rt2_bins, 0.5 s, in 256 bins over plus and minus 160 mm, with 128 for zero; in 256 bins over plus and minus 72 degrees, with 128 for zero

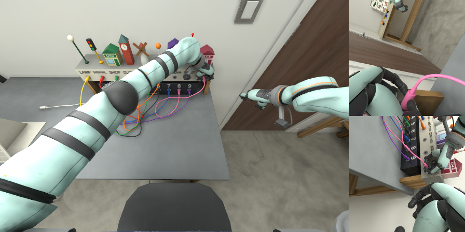R 479 -316 127, 31 -30 -90, 69 72 0, 23, tips 13 15 90, 13 64 91, 5 37 62. L 640 -146 118, 35 0 -94, 1 100 0, 4, tips 18 -28 89, 17 -50 93, 5 -38 52. Base. Head 0 46. Camera 168 -3 502, 55 0 -83, 0 -100 0

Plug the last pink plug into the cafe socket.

0 128 128 128 128 128 128 183 128 128 128 128 128 128 128 128 128 119 130 148 128 128 128 187 125 138 130 125 114 127 128 130 133 128 128 128 128 128
